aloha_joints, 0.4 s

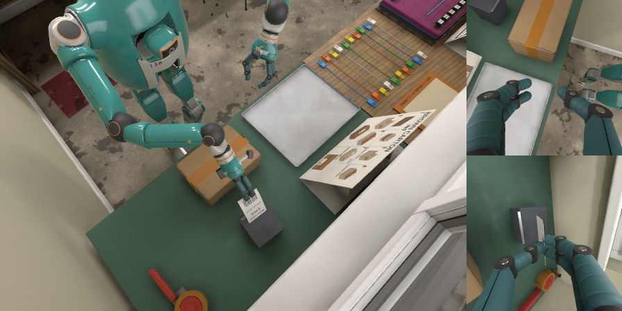R joints 73 26 -39 65 24 -72 48, 735 -138 206, 71 -7 -70, 70 -8 71, 0, tips 0 -6 144, 12 6 146, -12 6 145. L joints 66 69 -41 110 99 -77 67, 461 168 254, 12 -45 -88, -97 -25 -1, 40, tips 0 29 145, 12 -28 146, -12 -28 147. Torso joints 478. Base. Camera 886 -311 1096, -29 24 -93, 68 73 -2
[1.153, 1.202, -0.721, 1.917, 1.723, -1.343, 1.175, 0.32, 0.000, 0.029, 0.145, 0.012, -0.028, 0.146, -0.012, -0.028, 0.147, 1.274, 0.460, -0.676, 1.141, 0.421, -1.264, 0.842, 0.00, 0.000, -0.006, 0.144, 0.012, 0.006, 0.146, -0.012, 0.006, 0.145, 0.478, 0.000, 0.000, 0.000]

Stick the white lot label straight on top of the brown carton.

[1.153, 1.202, -0.721, 1.917, 1.722, -1.343, 1.175, 0.32, 0.000, 0.029, 0.145, 0.012, -0.028, 0.146, -0.012, -0.028, 0.147, 1.276, 0.460, -0.676, 1.136, 0.421, -1.260, 0.840, 0.00, 0.000, 0.012, 0.134, 0.012, -0.010, 0.138, -0.012, -0.009, 0.138, 0.478, 0.000, 0.000, 0.000]
